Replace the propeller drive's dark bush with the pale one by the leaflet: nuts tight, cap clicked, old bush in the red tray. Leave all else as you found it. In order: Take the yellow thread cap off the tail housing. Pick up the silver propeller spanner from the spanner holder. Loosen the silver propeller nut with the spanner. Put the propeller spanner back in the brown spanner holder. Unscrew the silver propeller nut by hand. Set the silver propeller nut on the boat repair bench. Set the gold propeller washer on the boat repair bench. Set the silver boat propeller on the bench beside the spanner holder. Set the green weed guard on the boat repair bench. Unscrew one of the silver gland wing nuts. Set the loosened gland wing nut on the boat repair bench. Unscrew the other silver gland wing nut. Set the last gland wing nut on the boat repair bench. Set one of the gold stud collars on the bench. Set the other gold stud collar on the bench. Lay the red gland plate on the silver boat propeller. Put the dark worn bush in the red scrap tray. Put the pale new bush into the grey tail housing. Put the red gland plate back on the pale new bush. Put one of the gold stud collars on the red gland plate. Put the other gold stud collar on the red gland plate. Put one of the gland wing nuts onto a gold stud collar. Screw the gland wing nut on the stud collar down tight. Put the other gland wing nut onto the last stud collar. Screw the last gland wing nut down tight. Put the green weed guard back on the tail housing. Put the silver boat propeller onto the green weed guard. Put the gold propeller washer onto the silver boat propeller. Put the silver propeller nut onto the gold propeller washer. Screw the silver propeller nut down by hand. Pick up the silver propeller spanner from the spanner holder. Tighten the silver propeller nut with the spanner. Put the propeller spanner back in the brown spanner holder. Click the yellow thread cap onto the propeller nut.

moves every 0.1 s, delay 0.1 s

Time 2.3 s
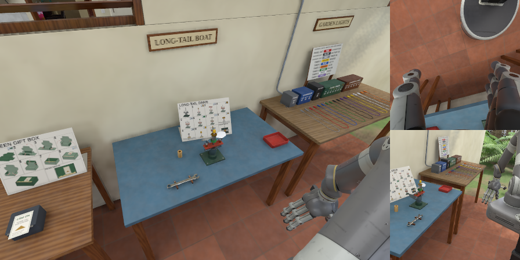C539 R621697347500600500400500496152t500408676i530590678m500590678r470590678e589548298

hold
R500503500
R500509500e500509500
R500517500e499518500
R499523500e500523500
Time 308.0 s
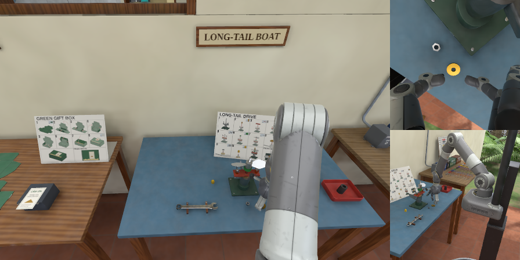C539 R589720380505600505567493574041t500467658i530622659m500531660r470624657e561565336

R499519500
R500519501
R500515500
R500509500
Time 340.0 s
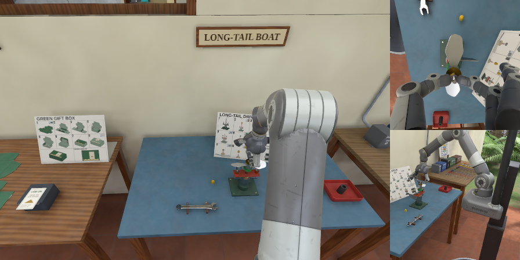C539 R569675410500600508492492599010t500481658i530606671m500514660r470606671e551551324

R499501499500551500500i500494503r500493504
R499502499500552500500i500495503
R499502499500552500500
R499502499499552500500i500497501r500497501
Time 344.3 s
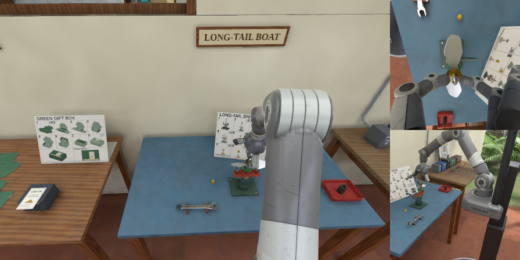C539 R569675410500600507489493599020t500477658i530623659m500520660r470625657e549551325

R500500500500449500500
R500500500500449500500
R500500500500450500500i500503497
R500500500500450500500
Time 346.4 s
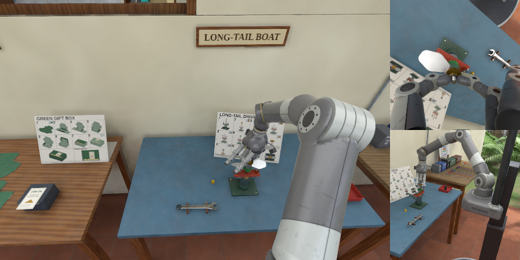C539 R569675409493600496415492448011t500479658i530621660m500513660r470625657e570557326

R500501500500524500500i500497502r500493506
R500501500500543500500i500499501m500496498r500494505
R499501500500551500500i500499500r500494505
R499501499500552500500i500501499r500496503
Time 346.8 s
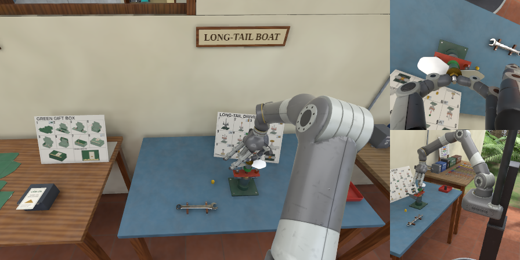C539 R569675409493600499402493480010t500480658i530615666m500514660r470618663e568556325

R500501499500552500500
R500501499500552500500i500496503r500499500
R500501499500551500500
R500501500500551500500
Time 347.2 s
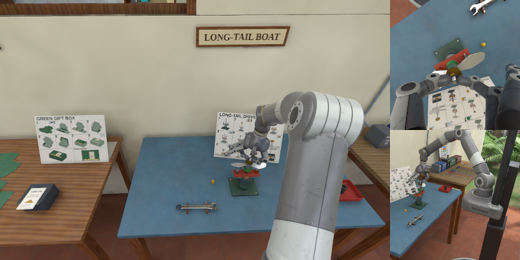C539 R569675409494600504418493556010t500481658i530615665m500514660r470611668e561553324

R499501500500551500500
R500501499500552500500i500498501m500494498r500504497
R500501499500552500500
R500501499500551500500t500504498i500496502m500493497r500502498
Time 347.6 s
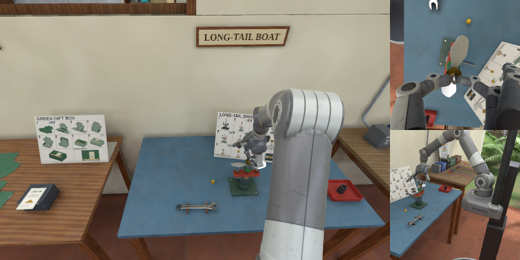C539 R569675410499600507483492598010t500481658i530610668m500514660r470609669e552551324

R500501499500551500500i500494504m500492496r500501499
R499501499499552500500i500492504
R499501499499552500500t500504498i500493504r500502499
R499501499500552500500
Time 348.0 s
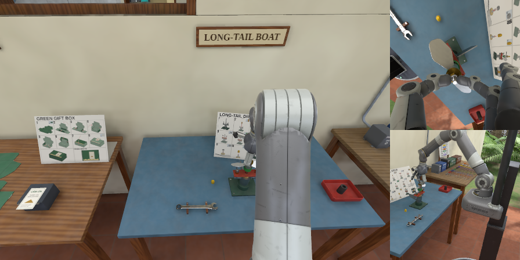C539 R569675410504600507549493587010t500481658i530606671m500514660r470606672e542552326

R499501499500553500500i500494503r500503498
R499501499500554500500
R499502499500556500500
R499502499500557499500
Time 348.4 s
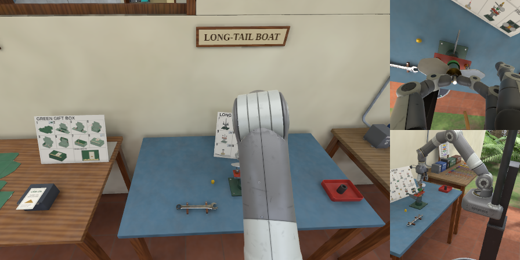C539 R570675409507600501599493514010t500481658i530597675m500514660r470606671e533555330

R499501499499557500500
R499501499499556500500
R499502499500556500500
R499502499500557499500
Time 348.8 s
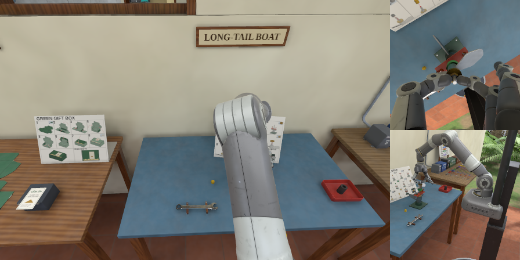C539 R570675409505600495574493433010t500481658i530596676m500514660r470605672e525562334

R498501499499557500500e482518510
R498501499500541500500
R499501499500517500500
hold
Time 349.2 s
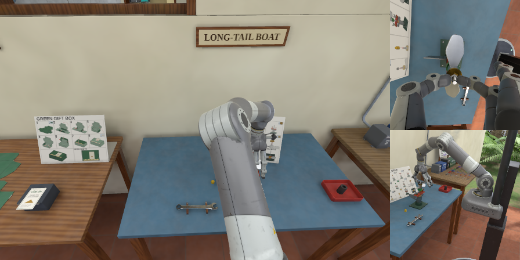C539 R569675409500600493505493400010t500481658i530596676m500514660r470605672e518568337

R499501500
Ri500499500
Rt500502499m500497498r500501499
Rt500499500i500501500m500501500r500501500
R499501500500497500500t500498500i500501500m500502500
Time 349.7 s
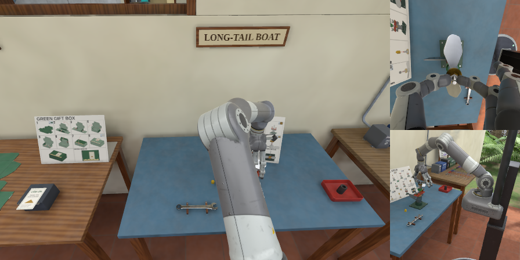C539 R569675409500600493502493400010t500481658i530595676m500514660r470604673e518568338

R499501500500496500500t500497500m500503500r500502499
R500501500500483500500t500496500m500504500
R501500500500462500500i500506497m500505500r500505497
R501499500500449500500t500499500i500516491r500511492
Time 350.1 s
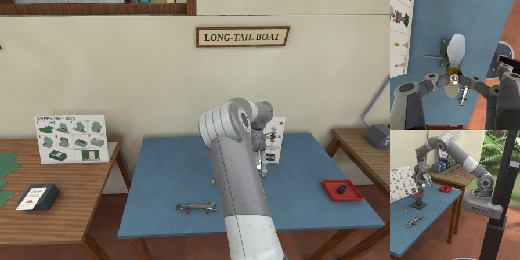C539 R569676409501600493523493403016t500478658i530596676m500517660r470606672e519568337

R501499500500446500500i500521487r500509494
R500500500500446500500t500501500i500520486r500513490
R500500500500446500500i500513490
R500499500500447500500i500508493r500507494
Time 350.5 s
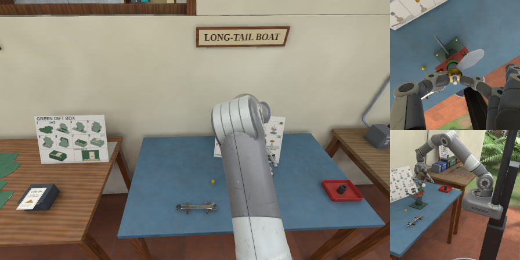C539 R569676409506600496587493451019t500477657i530618663m500520660r470618663e525561334

R500500500500447500500i500505496r500505496
R500500500500447500500
R500500500500447500500
R500499501500447501500r500501499
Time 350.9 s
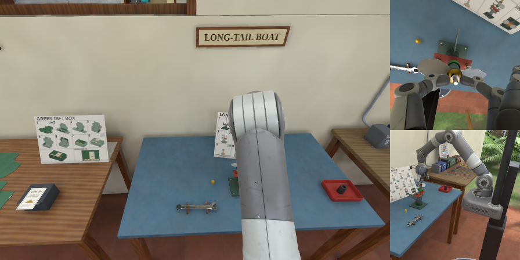C539 R569676409507600502595492531019t500478657i530625657m500520660r470623658e533556330

R500499500500447501500r500502498
R500500500500447500500
R500500500500449500500
R500500500500449501500
